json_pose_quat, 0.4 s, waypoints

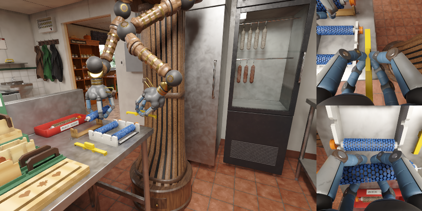R 584 -98 97, -1 0 -100, 65 -76 0, 13, tips 0 -20 174, 18 -1 173, 0 13 173, -12 0 173. L 459 84 111, -7 -73 -68, -75 -41 52, 9, tips 0 12 176, 15 -6 175, 5 -16 174, -10 3 175. Base. Camera 1252 544 390, -88 -39 -26, -40 92 -3
{"right": {"position": [0.584, -0.098, 0.097], "rotation": [0.001, 0.938, 0.347, -0.004], "gripper": 0.013, "thumb": [0.000, -0.020, 0.174], "index": [0.018, -0.001, 0.173], "middle": [0.000, 0.013, 0.173], "ring": [-0.012, 0.000, 0.173]}, "left": {"position": [0.459, 0.084, 0.111], "rotation": [0.376, 0.829, -0.391, 0.136], "gripper": 0.009, "thumb": [0.000, 0.012, 0.176], "index": [0.015, -0.006, 0.175], "middle": [0.005, -0.016, 0.174], "ring": [-0.010, 0.003, 0.175]}, "base": [0.000, 0.000, 0.000]}

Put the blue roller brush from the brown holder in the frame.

{"right": {"position": [0.583, -0.019, 0.092], "rotation": [0.001, 0.940, 0.341, -0.001], "gripper": 0.000, "thumb": [0.000, -0.017, 0.174], "index": [0.014, 0.000, 0.172], "middle": [0.000, 0.008, 0.172], "ring": [-0.009, 0.000, 0.171]}, "left": {"gripper": 0.000, "thumb": [0.008, -0.025, 0.142], "index": [-0.033, 0.016, 0.126], "middle": [-0.017, 0.026, 0.134], "ring": [0.033, -0.017, 0.133]}}
